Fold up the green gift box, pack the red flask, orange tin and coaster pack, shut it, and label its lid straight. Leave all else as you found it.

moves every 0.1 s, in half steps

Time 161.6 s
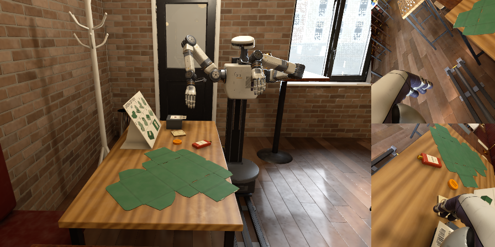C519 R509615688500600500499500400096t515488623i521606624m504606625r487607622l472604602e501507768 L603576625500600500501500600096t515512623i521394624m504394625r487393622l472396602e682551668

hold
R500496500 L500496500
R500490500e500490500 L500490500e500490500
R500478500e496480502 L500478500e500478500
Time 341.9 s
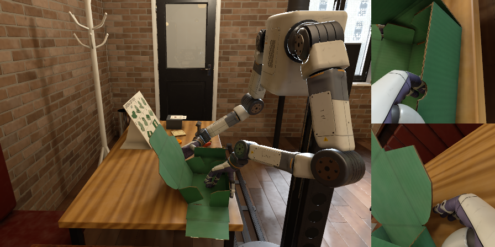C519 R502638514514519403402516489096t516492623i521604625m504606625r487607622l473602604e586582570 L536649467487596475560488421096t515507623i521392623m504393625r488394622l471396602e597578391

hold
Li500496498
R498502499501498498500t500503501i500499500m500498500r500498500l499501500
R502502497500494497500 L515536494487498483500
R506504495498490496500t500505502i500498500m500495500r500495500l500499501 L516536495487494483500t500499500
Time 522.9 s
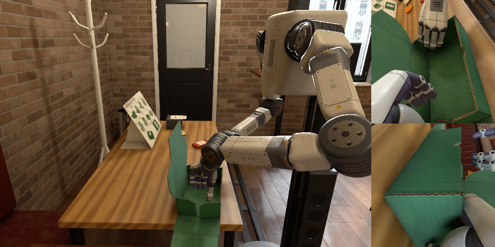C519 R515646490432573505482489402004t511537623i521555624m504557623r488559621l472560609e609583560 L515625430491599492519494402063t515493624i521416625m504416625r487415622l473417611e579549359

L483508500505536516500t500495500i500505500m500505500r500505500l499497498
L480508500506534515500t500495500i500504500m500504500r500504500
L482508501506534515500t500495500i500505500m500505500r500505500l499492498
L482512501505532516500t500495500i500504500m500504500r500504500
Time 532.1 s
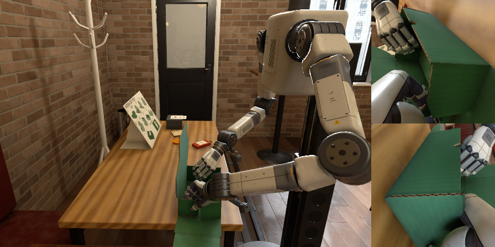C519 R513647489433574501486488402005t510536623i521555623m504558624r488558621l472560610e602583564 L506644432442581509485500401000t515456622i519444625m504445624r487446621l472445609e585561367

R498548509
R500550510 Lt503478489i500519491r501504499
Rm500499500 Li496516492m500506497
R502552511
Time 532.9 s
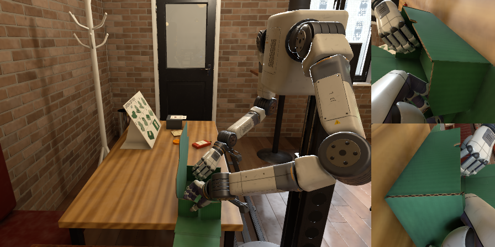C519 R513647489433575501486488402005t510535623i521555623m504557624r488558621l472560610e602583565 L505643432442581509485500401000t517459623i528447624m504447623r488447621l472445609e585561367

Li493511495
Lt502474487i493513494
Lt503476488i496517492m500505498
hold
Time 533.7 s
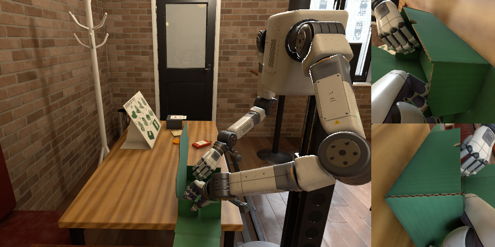C519 R513647489434575501486488402006t510535623i521555624m504558624r488558621l472560610e602583565 L505643432442581509485500401000t516458622i526446625m504446624r488447621l472445609e585561367

Ri500500499
R500556513t506511497i500501500
Rt506510497
hold
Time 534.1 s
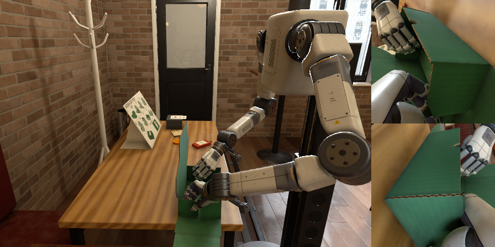C519 R513647489434575500486488402008t509534623i521556624m504558624r488558621l472559609e601583565 L505643432442581509485500401000t516457622i524445625m504446624r488447621l472445609e585561367

Rt506510498
Lt505476488i496517492
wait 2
R500556513
hold
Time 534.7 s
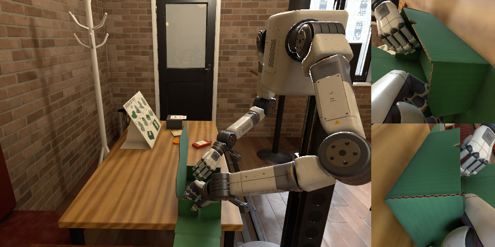C519 R513647489435576500486488402008t509534624i521556624m504558624r488558621l472559609e601583565 L505643432442581509485500401000t516458622i524445625m504446624r488447621l472445609e585561367

R502556514
hold
Li495518492r500503499
hold
hold
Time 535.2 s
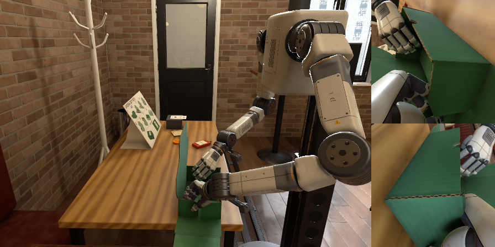C519 R513647489435576500486488402008t509534624i521556624m504558624r488558621l472559609e601583565 L505643432442581509485500401000t518459623i528446624m504447623r487448621l472445609e585561367

hold
hold
R502558514 Li492517491m500503499r501503499
hold
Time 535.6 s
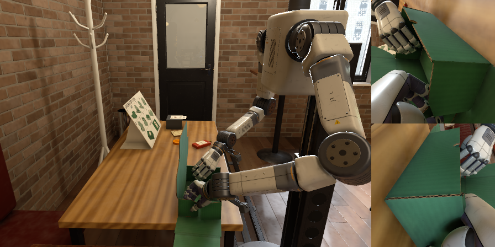C519 R513647489435576500486488402008t509534624i521556624m504558624r488558621l472559609e601583565 L506643432442581509485500401000t516458622i522445625m504446624r488448622l472445609e585561367

Lt504474487i494519490m500503498
Li501518491m501504497
hold
hold
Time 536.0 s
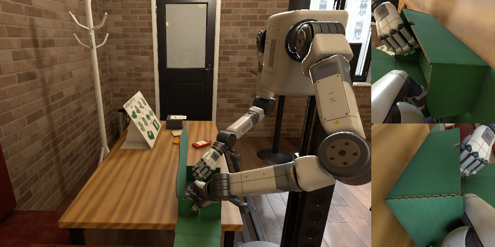C519 R513647489435576500486488402008t509534624i521556624m504558624r488558621l472559609e600583565 L506644432442581509484500401000t514457622i516445624m504446623r488448622l472445609e585561367

hold
R500546513t507518495i500496499m500499500
R496536512506496515500t509528488i500491496m500496498r500497499l500498499
R494524511t509531486i499489495m500495498
R492514507t509532486i499489496m500495498
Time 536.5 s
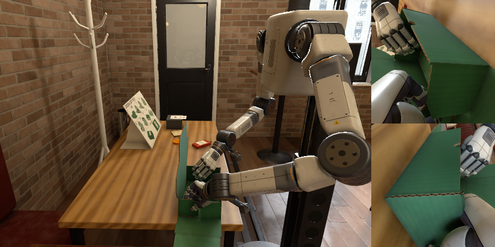C519 R513647489435576501487489401004t511536623i521554623m504557623r488558621l472559609e601583565 L506644432442581509484500401000t514457622i517445624m504445623r488448622l472445609e585561367

R489504504502496514500t508531486r500497499
R488496503l500498500
R489494504490496513500i500488495m500495498
R495494504480498513500t506530486r501496499
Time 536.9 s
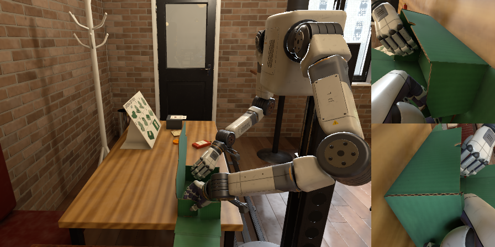C519 R511646489433574500488489401004t513536624i521554624m504557624r487558622l473560609e600583567 L505644432442581509484500401000t514457622i517445624m504445623r488448622l472445609e585561367

R500496503477498511500i499489495l500497499
R503496502477498511500t505531485l499496499
R502496501484498508500t505532485i499491496r500495498
Ri500492496
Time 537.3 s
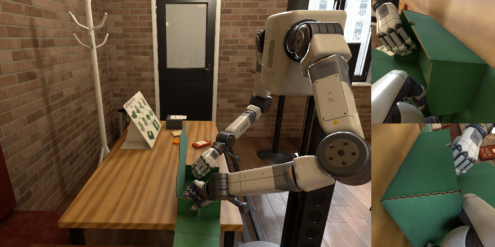C519 R511646490431572492487478403005t513534624i520552623m504556624r488559622l474562610e598581571 L505643432442581509484500401000t514457622i517445624m504445623r488447622l472445609e585561367

Rt505533485m501496498
R500496500492496507500 Lt508476488i503519491m500505498
hold
Rt504533485i499493497l498495499
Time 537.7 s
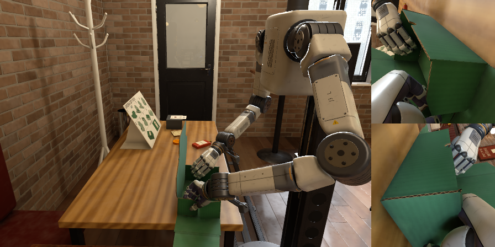C519 R511646490431572492488477403005t513534624i521552623m505556624r488559622l474562610e597581571 L505643432442581509484500401000t515457622i519445624m504445624r488447622l472445609e585561367

R500498500
R499502502498496506500
R496506502
R496512502500496507500l497494499
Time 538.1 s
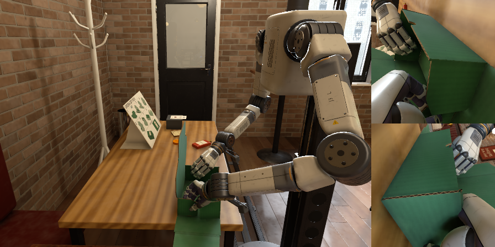C519 R511646490431572492488478403005t513534624i520553623m505556624r488559622l474562610e597581571 L505644432442581509484500401000t515457622i520445624m504445624r488447622l472445609e585561367

R496516505501496506500
R496520505504496508500
R498526503507496508500l498494499
R498530503507496508500t506532485i500491496l500494499
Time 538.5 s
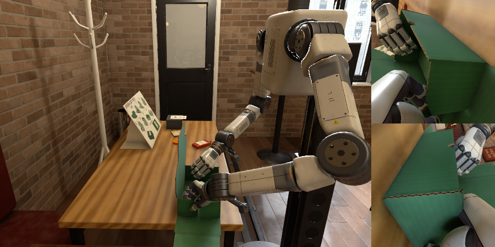C519 R511646490432573494489481402004t512535624i520553623m505556624r488558622l473561610e596581570 L505644432442581509484500401000t515457622i520445624m504445624r488447622l472445609e585561367

R498534503507498508500
R498536503507498508500
hold
hold
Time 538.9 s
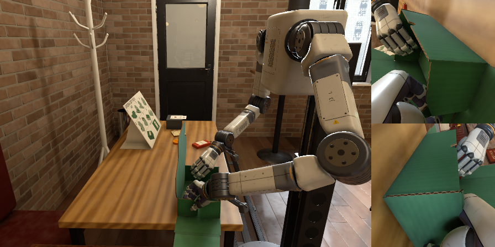C519 R511646490432574495490484402004t513535624i521553623m505556623r487557621l473559610e596582570 L505644432442581509484500401000t515457622i520445624m504445624r488447622l472445609e585561368

R499538504
R499542504
R501546506
R501550508
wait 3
R501550508
R501552508
R503552510
R503554510
hold
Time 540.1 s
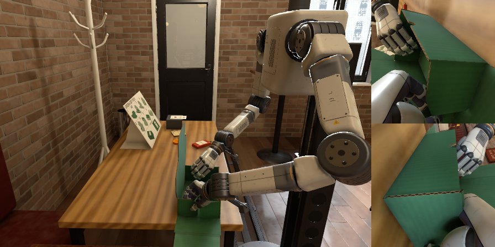C519 R511646490433574494489483402004t512535624i521553623m505555623r487557621l473560610e595582571 L505644432442581509484500401000t515457622i520445624m504445624r488447622l472445609e585561367

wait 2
R501544508 Lt508476488m500504498r500504498
R500534507508498509500
R498526506510498510500
R499516504
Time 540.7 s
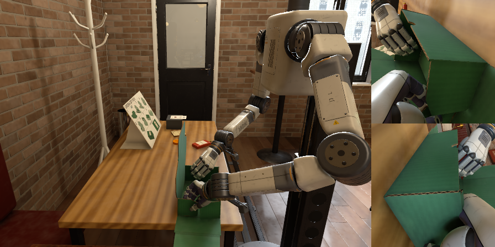C519 R511646490433574496490486401004t513535624i521553623m505556623r487557621l473559610e596582570 L505644432442581509484500401000t515457622i520445624m504445624r487447622l472445609e585561367

R498508503506500509500
R496500502507500508500t505528487i499491496e525504479
R496498499t504522491i499494497m500498499r500497499l500497499
R497498498504502508500t502515495i499496498m500499499r500498499l499498499
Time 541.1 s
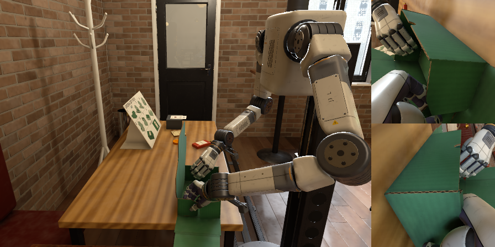C519 R511646490433574499491490401004t514536624i521555624m505557624r487558622l473559610e598582568 L505644432442581509484500401000t516457622i520445624m504445624r487447622l472445609e585561367

R497498498t500505499i500498500m500499500r500499500l500499500
R498500496502502507500t499499500i501501500m500501500r500501500l500502500
R498500496t499497500i501503500m500503500r500504500l500503500
R498500496502500504500t499500499i500500499m500500499r500501500l499501500
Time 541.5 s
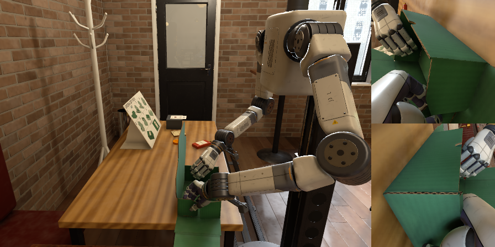C519 R510645490431572500491491401009t514533624i521557624m505558624r487559622l474561610e600583566 L505644432442581509484500401000t516457622i520445624m504445624r487447622l472445609e585561367

R501500496503500502500t499499499i500501500m500502500r500502500l499502500
Rt500495499i500505500m500505500r500505500l500507500
R500502497t500495500i500508501m500506501l500506500
R498502499501500498500t501496500i499508501l500505499
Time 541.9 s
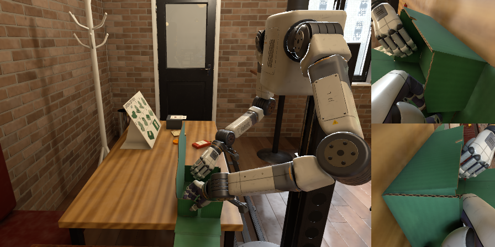C519 R511645489430571501491493401019t514529624i521563624m505563624r487564622l473566610e601583565 L505644432442581509484500401000t516457622i520445624m504445624r487447622l472445609e585561367

Rt501499501i499506501m499502501l499501499
Rt501501501
Ri500499500
Ri500497500
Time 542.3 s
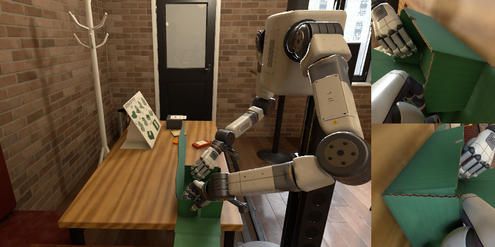C519 R511645489431572501491493401023t515528625i521567625m504565625r487565622l473567609e601583565 L505644432442581509484500401000t516457622i520445624m504445624r487447622l472445609e585561367

hold
hold
R500502500i501498500
R502500501i501498500
R503500502
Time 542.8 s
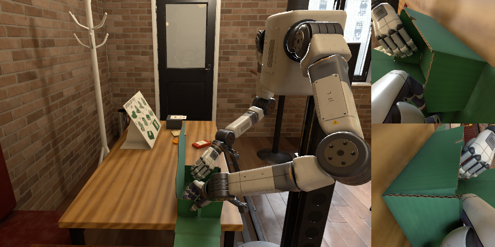C519 R511645489431572501491493401022t515529625i521566626m504565625r487565622l473567609e601583565 L505644432442581509484500401000t516457622i520445624m504445624r487447622l472445609e585561367

Ri500497499
hold
hold
hold
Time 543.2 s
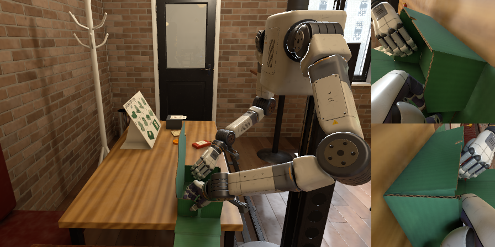C519 R511645490431572501491493401021t515529625i521565625m504565625r487565622l473567609e601583565 L505644432442581509484500401000t516457622i520445624m504445624r487447622l472445609e585561367

R497502498489500502500 Lt507477489m500503499r500503499
R495502496479498502500i499498500
R496506499483498503500
R497512500492500501500
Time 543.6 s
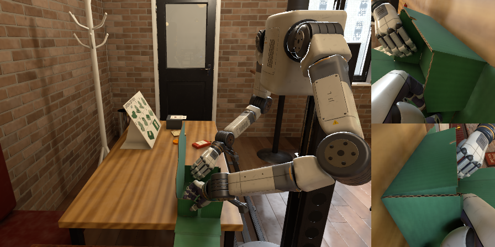C519 R511645489430571494492483402021t515528625i521564625m504565625r487565622l473567609e597582570 L505644432442581509484500401000t516457622i520445624m504445624r487447622l472445609e585561367

R498516499i500499500
R499520502t500501499
R499524502i500501500
R498528503t501502499
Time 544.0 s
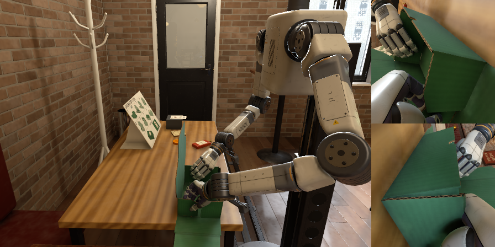C519 R511646488430571493491481402022t514527624i521563625m504565625r487565622l473567609e596582570 L505644432442581509484500401000t516457622i520445624m504445624r487447622l472445609e585561367

R499526504500498503500t502503499
R499526504
hold
Rt503505500
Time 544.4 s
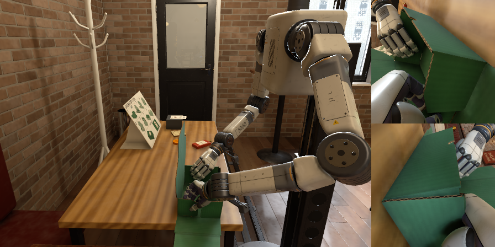C519 R511646488432573491491480402023t513526624i521565625m504565625r487565622l473567609e594582571 L505644432442581509484500401000t516457622i520445624m504445624r487447622l472445609e585561367

Rt502505499i500498499r500494500l500494500
Rt502508499i500496499m500498500
Rt502508498
R500518503508500506500m500499500
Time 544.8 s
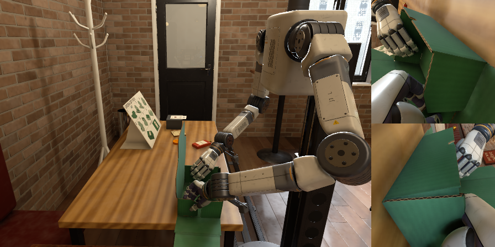C519 R511646488432573492491481402020t513528624i521562625m504563625r487561622l473562609e595582571 L505644432442581509484500401000t516457622i520445624m504445624r487447622l472445609e585561367

R503514502514502505500t502509498i500498499r500498499
R503512502512500507500t503514497i500495499m500498499r501497499
R503512502510500507500t503519494i500492497m500496498r501496499
R502512504510500507500t504527489i500488495m501494497r501495498
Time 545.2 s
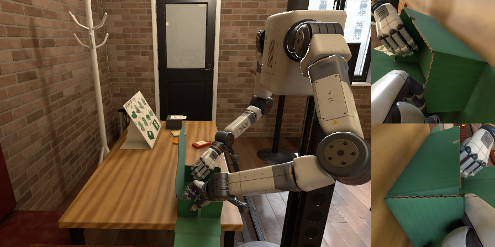C519 R511646489432573498490488401012t515532623i521559624m504561624r488559622l473561609e598583568 L505644432442581509484500401000t516457622i520445624m504445624r487447622l472445609e585561367

R502512504509500504500t503526489
R502512504509498504500t503527489i499487496m500495499r500495498l500498500
R504512505508498506500m500495499
Rt503527489i499485495m500494499l500498500
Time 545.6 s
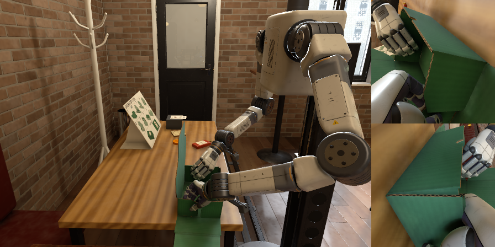C519 R511646490432573500491492401009t515535623i520559624m504560624r487559621l473560609e599583566 L505644432442581509484500401000t516457622i520445624m504445624r487447622l472445609e585561367

Rt503528488i500483494m500493498r501495498l500497500 Lt506477489r501502499
Rm500492498
Rt502528488
Lr500504498
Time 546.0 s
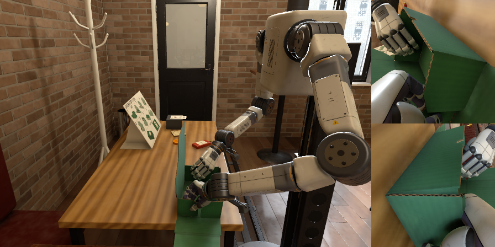C519 R511646490432573501491492401006t515535623i522555624m504557624r488558621l473558609e600583566 L505644432442581509484500401000t515457622i520445624m504445624r487447622l472445609e585561367

hold
hold
hold
R502510504
Ri498488495l501498500
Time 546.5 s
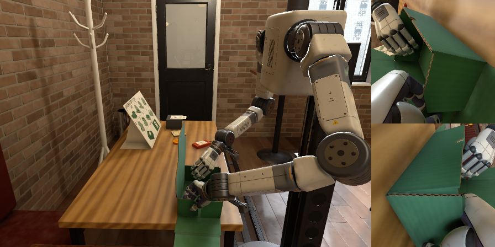C519 R511646490432573501490493401004t515536623i522554624m504556624r488557621l473558609e600583566 L505644432442581509484500401000t515457622i520445624m504445624r486447622l472445609e585561367

hold
R503510502
hold
Rt501527487m501496497r500497499l501497499
hold
R503508502
Rt501527488l501498499
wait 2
R503512502t500522491i499492497m500497499r500498500l501499499
R504516505t499518493i499494497m500498499
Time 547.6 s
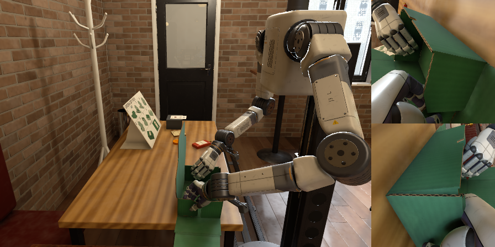C519 R511646490432574502490493401005t515536623i521554624m505556623r488557621l473558609e600583565 L505644432442581509484500401000t515457622i520445624m504445624r486447622l472445609e585561367

R504522505t498516494i500495498r500499500
R504526505t498514495i500496498m500499499r500498500l501500500
R505530506500498507500t502514495m499500500l499502501
R504534508t503513496i500497499
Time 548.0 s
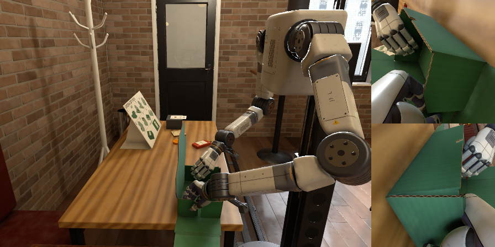C519 R511647490433574501489491401006t514535624i521554623m504557623r488557622l473559609e600583566 L505644432442581509484500401000t515457622i520445624m504445624r486447622l472445609e585561367

R504538508t503512496r500498499l499501500
R506542509502496507500l500499500
Ri500498499
R504542511503496510500t503512496m500501500
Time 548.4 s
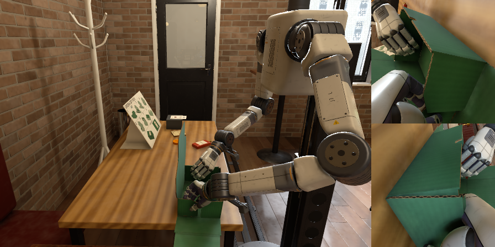C519 R511647490434575500489490401006t513534624i521554623m504557623r487557621l473559609e599583566 L505644432442581509484500401000t515457622i520445624m504445624r486447622l472445609e585561367

hold
Rl500499500
Rt504511497
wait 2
R503544510
R503546510 Lt506478490r501503499
R503550510l500499500
R503552510
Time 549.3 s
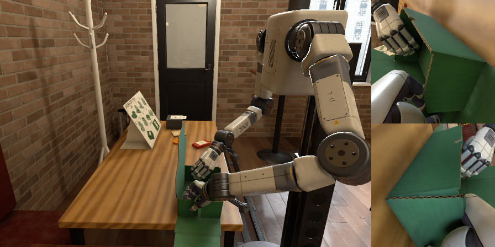C519 R511647489434575499489490401007t512533624i521554623m504557623r487557621l473558609e598583566 L505644432442581509484500401000t515457622i520445624m504445624r487447622l472445609e585561367

Ri500499500r500499500
Rl500499500
R503552512
Rl500498499
Rr500498499
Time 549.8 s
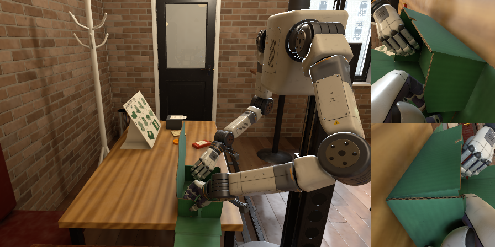C519 R511647489435576500489490401008t511533624i521554624m504557623r487556621l472557609e598583566 L505644432442581509485500401000t515457622i520445624m504445624r487447622l472445609e585561367

hold
Rl501499500
hold
R502552511
hold
R503554512r501499500
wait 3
R502542511t505517494i500496498m501498500r500498499
R502528511t505519494i499495498
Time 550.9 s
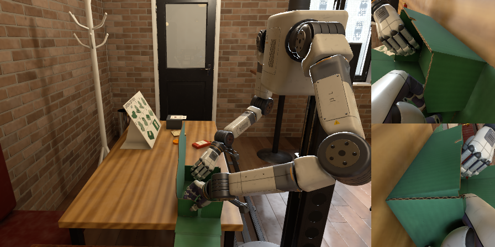C519 R512647489435576500489491401007t511534624i521554624m504557623r488556622l472557609e598583566 L505644432442581509485500401000t515457622i520445624m504445624r487447622l472445609e585561367

R500516510t505519494m500498500
R500504507
R500502507492498514500i500494498
R500504507482498514500m500498499
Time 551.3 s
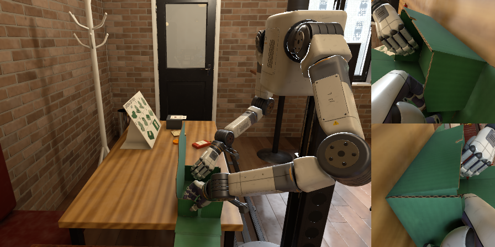C519 R511647490434575500489491401005t513535624i520554624m504556624r488557622l473558610e599583567 L505644432442581509484500401000t515457622i520445624m504445624r487447622l472445609e585561367

R501504508476498512500
R501508508477496511500t502519493i500496499l499497499
R501514508484496511500i500497499m500499500
R502520507i500498499l498496499
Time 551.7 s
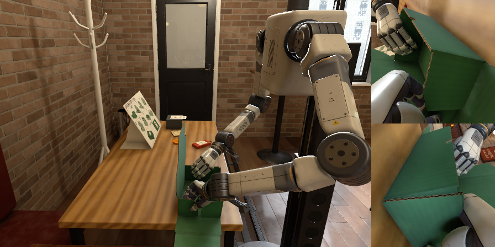C519 R511646490432572492489478403006t514532624i521552623m504556623r488557622l474560610e596581571 L505644432442581509484500401000t515457622i520445624m504445624r487447622l472445609e585561367

R502528507t503521493i500497499l499496499
R504534508497494508500
R504540508
R504546508
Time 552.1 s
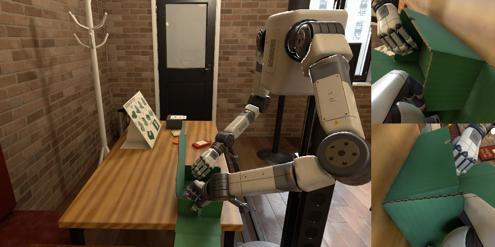C519 R511646490432573491488477403006t512532624i521551623m504555624r488557622l473560610e595581572 L505644432442581509484500401000t515457622i520445624m504445624r487447622l472445609e585561367

hold
Ri499498499
hold
hold
R503550510503494512500
